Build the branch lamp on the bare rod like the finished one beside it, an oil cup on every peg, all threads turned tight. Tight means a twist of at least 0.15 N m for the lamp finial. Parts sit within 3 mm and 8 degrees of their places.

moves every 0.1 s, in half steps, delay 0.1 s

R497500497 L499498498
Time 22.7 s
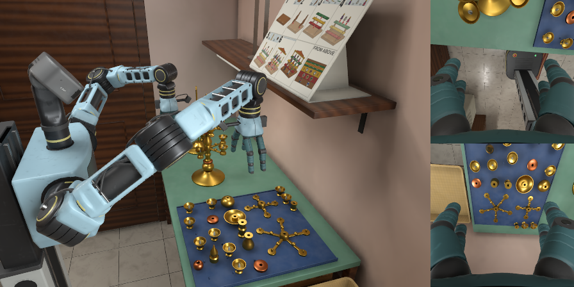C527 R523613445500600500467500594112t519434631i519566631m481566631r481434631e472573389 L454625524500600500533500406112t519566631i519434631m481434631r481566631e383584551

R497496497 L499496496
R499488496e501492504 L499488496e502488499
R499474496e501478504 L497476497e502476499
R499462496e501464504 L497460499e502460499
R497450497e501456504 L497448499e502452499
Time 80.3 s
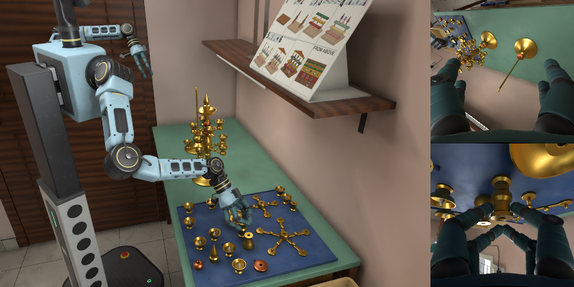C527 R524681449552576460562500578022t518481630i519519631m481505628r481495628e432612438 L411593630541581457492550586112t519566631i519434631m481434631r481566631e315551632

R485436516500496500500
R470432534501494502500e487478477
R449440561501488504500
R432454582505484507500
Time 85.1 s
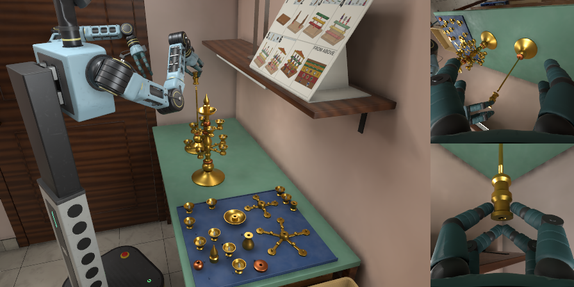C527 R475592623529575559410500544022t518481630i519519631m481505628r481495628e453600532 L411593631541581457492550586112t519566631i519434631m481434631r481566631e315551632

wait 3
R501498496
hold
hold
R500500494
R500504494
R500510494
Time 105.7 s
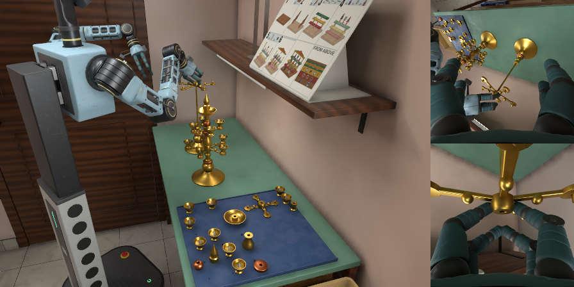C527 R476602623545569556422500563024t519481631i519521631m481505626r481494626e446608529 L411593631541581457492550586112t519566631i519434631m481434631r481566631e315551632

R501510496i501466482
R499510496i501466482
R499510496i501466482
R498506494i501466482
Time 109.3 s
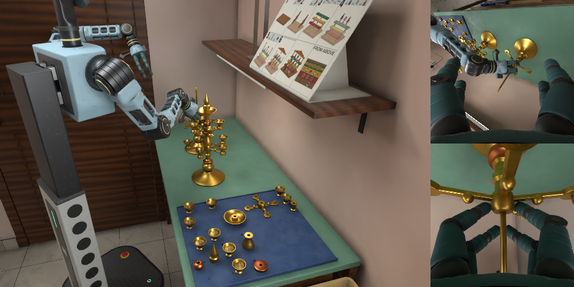C527 R476652623543570557420500560031t519477631i519525631m481509626r481491626e441621515 L411593631541581457492550586112t519566631i519434631m481434631r481566631e315551632

R494478489i500502500m500511502r500489502e496502499
R485466476i500498500m500507501
R473460461i500497500r500496501
R467458448i500497500
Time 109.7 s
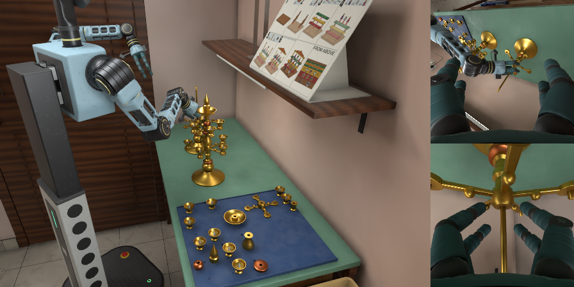C527 R475650622541569559419499558045t519471631i519532631m481527631r481474630e441622514 L411593631541581457492550586112t519566631i519434631m481434631r481566631e315551632

R463460443
R464458447497500499500
R467458455
R476468468
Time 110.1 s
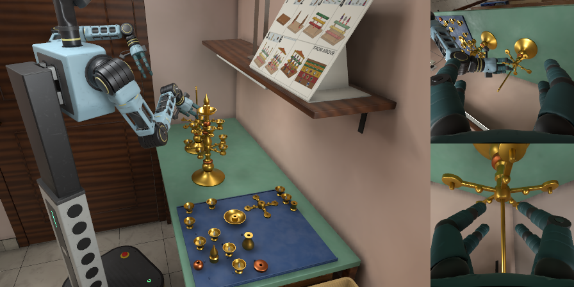C527 R469643613542570559419500558043t519471631i519529631m481528631r481471631e439625507 L411593631541581457492550586112t519566631i519434631m481434631r481566631e315551632

R487484481500500500500
hold
hold
hold
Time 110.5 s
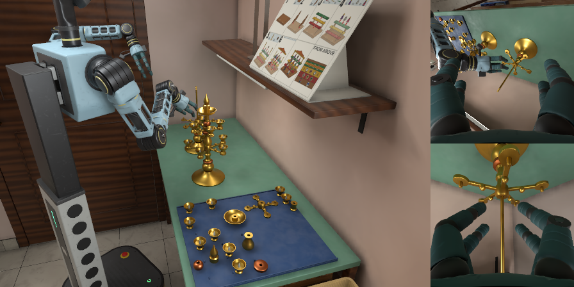C527 R466639609542570558419500558043t519471631i519529631m481528631r481471631e438626505 L411593631541581457492550586112t519566631i519434631m481434631r481566631e315551632

hold
hold
R499498498
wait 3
Rt500499500i500501500m500502500r500499500
Rt500492502i500508502m500509502r500491502
Rt500480503i500521503m500522503r500478503
Rt500471501i500531501m500532501r500469501
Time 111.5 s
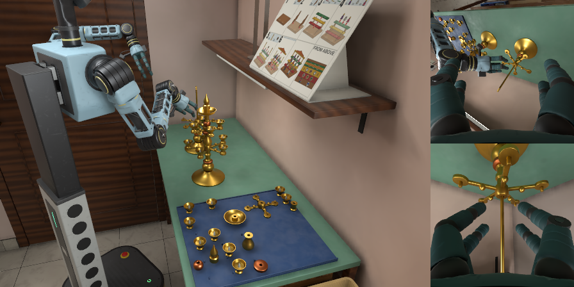C527 R466639609542570558419500558045t519469631i519530632m481530631r481470632e438626505 L411593631541581457492550586112t519566631i519434631m481434631r481566631e315551632

Rt500472499i500530498m500530499r500470498
Rt500481497m500521497
hold
hold
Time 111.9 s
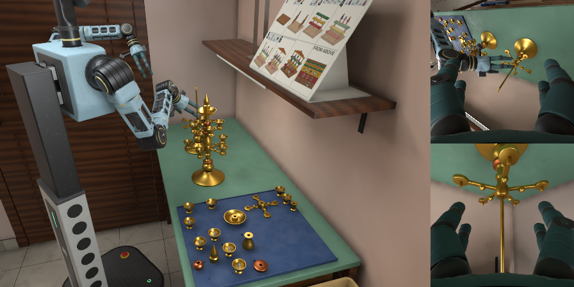C527 R466639609542570558419500558108t519438632i519561632m481562632r481439632e438626505 L411593631541581457492550586112t519566631i519434631m481434631r481566631e315551632

hold
R489492481t500509500i500491500m500491500r500509500
R477488459498500501500t500512500i500489500m500488500r500512500
R461494431497502503500t500512500i500489500m500488500
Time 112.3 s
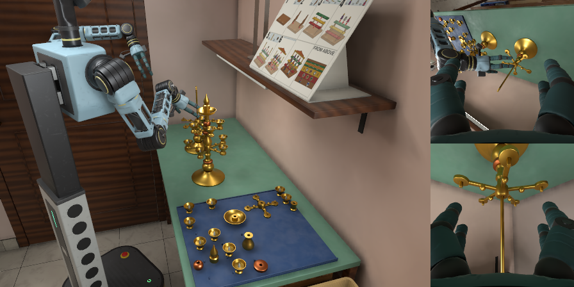C527 R465638608542570558419500558107t519439631i519562632m481562631r481438632e438626505 L411593631541581457492550586112t519566631i519434631m481434631r481566631e315551632

R452510409493504505500t500511499i500490499m500489499r500510499
R450534395492506507500t500511499i500490500m500489500r500511500
R450552390488508508500t500512493i500489497m500489495r500511496
R452568390486510509500t500514487i500489491m500488489r500512490
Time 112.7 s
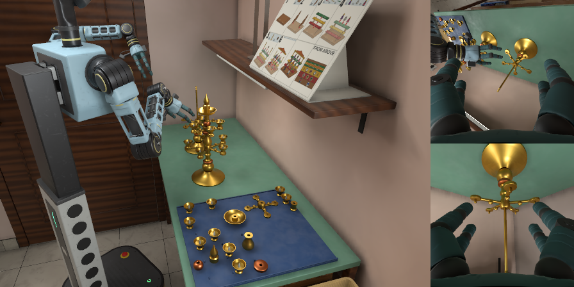C527 R457641594541573555420500560079t519453631i519549631m481548631r481451631e435629494 L411593631541581457492550586112t519566631i519434631m481434631r481566631e315551632

R455576391485512512500t500516483i500487486m500485484r500514485e461508410
R456576390483514512500t500513486i500484483m500485484r500515484e458502413
R460572389484518514500t500507493i500487486m500488488r500512487
R469562384482526515500t500503496i500493493m500495494r500505494
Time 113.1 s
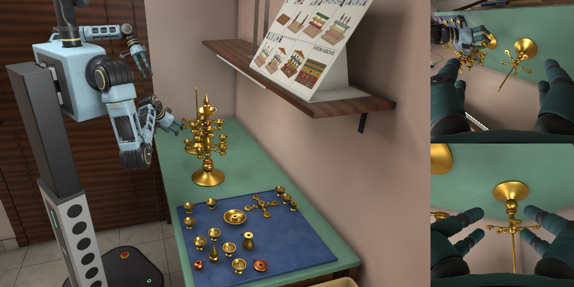C527 R450652578539579548423500564049t519470615i519535620m481534618r481466619e429631478 L411593631541581457492550586112t519566631i519434631m481434631r481566631e315551632

R478556378485534516500i500497496m500497497r500503496
R496552376486540515500t500501499i500498499m500498499r500502499
R511552375488544513500t500505498i500492497m500492497r500508497
R524552377491546510500t500502499i500498499m500498499r500502499
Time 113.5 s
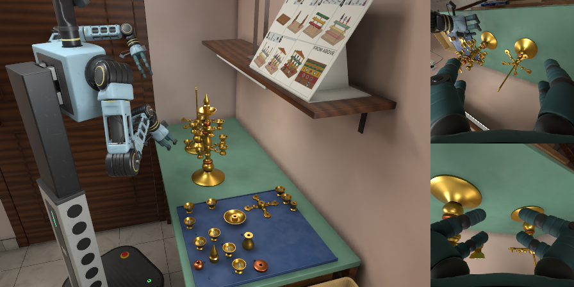C527 R446663555539586532438499578038t519473611i519527612m481527612r481473612e422629464 L411593631541581457492550586112t519566631i519434631m481434631r481566631e315551632

R535552377493548509500t500504498i500494498m500494498r500506498
R544550378496548506500t500498501i500503500m500503501r500497500
R550548378496548506500m500503500
R554542379497548503500t500497501
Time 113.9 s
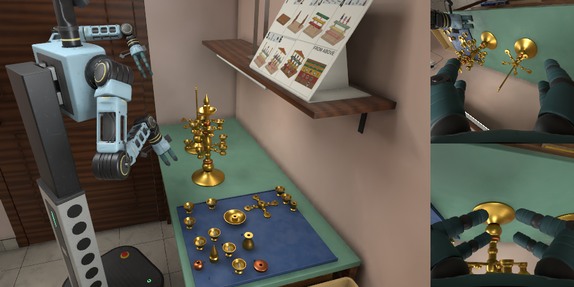C527 R451671537541589520458499591030t519477610i519523611m481523610r481477610e418623450 L411593631541581457492550586112t519566631i519434631m481434631r481566631e315551632

R561536380497548503500m500502500r500498500
R568528382498550501500
R573520385498548501500
R578510387500548500500e484474472
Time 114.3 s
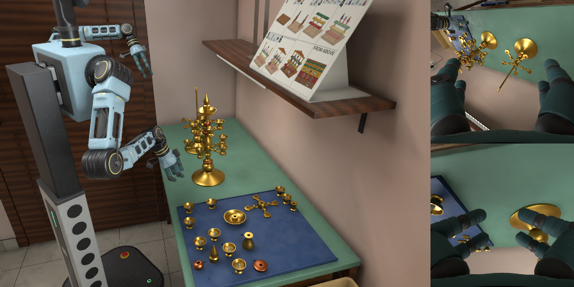C527 R462678514542591505488500599036t519474611i519526611m481526611r481474611e416616440 L411593631541581457492550586112t519566631i519434631m481434631r481566631e315551632

R582502390500548500500e486478479
R584494391499550498500
R587488392497550497500
R588484394497548497500
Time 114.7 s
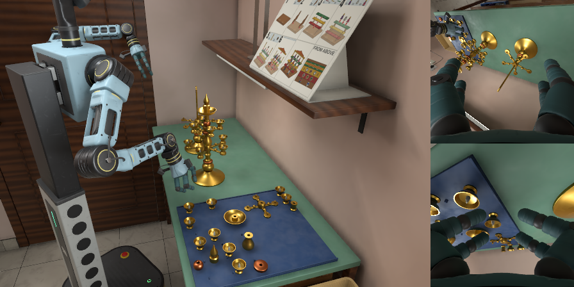C527 R476678495542591494516499599037t519474611i519526611m481526611r481474611e414611436 L411593631541581457492550586112t519566631i519434631m481434631r481566631e315551632

R586482397499548498500
R585478399499548498500
R579476401499550498500
R576474405499548496500
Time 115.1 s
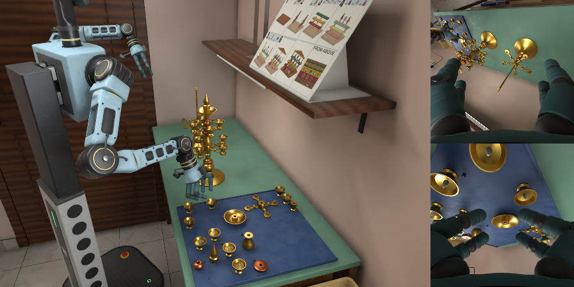C527 R489676480539590483540500592037t519474611i519526611m481526611r481474611e415611435 L411593631541581457492550586112t519566631i519434631m481434631r481566631e315551632

R571474407497548499500
R565474409497548499500
R559476411499548498500
R551478412500548500500
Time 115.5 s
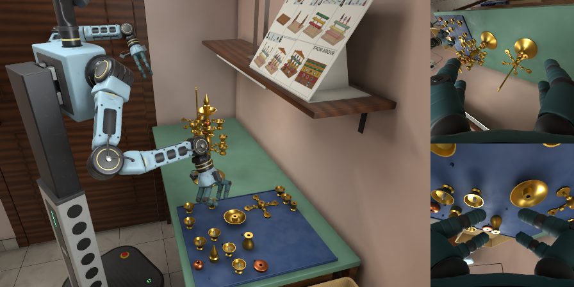C527 R502671462532590471567500575037t519474611i519526611m481526611r481474611e419613437 L411593630541581457492550586112t519566631i519434631m481434631r481566631e315551632

R546480414500548500500
R539482414500548500500
R534488416500548500500
R530496413500548500500
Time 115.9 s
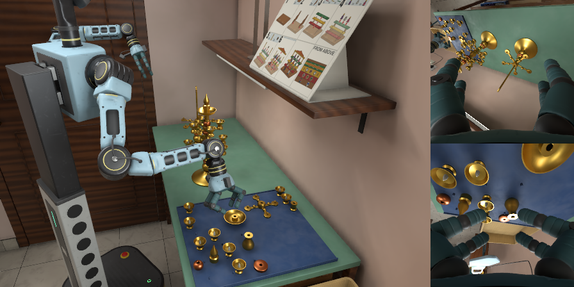C527 R510668447523590464585500553037t519474611i519526611m481526611r481474611e425614439 L411593630541581457492550586112t519566631i519434631m481434631r481566631e315551632

R525504410503548501500
R523520403503546501500
R519536400503542501500
R516556401500534500500
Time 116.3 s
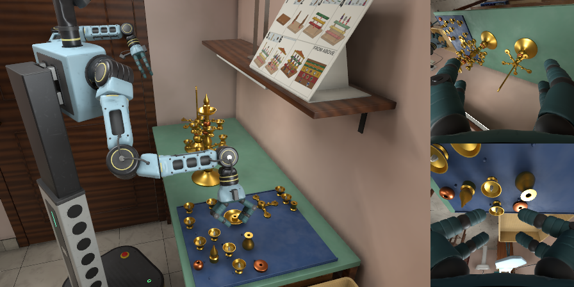C527 R514668433513591461595500531037t519474611i519526611m481526611r481474611e432615441 L411593630541581457492550586112t519566631i519434631m481434631r481566631e315551632

R513566411500524500500
R507564432499514498500
R504550452
R499530475499502498500
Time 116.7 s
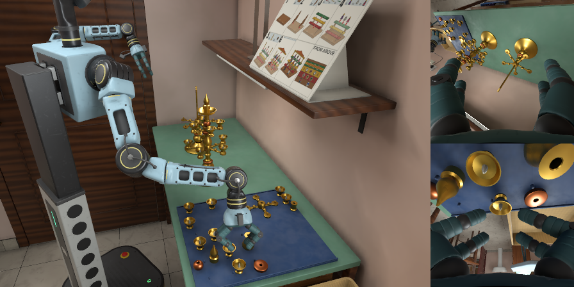C527 R517680417505592460599500513037t519474611i519526611m481526611r481474611e438614443 L411593630541581457492550586112t519566631i519434631m481434631r481566631e315551632

hold
hold
hold
hold
hold
